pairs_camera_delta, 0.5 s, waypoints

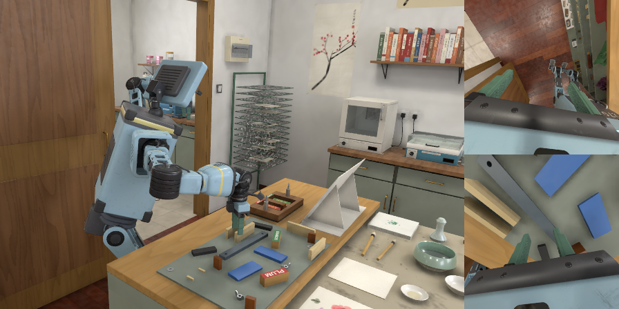R 21 287 1400, -4 96 26, 35 26 -90, 46. L -267 -223 2101, -4 97 26, 33 26 -91, 110. Base. Camera 742, 4 -96 -26

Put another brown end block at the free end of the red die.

R: position x=-72 y=+54 z=-122 rotation rx=+0.8 ry=-21.8 rz=-5.5 | L: position x=+0 y=+0 z=+0
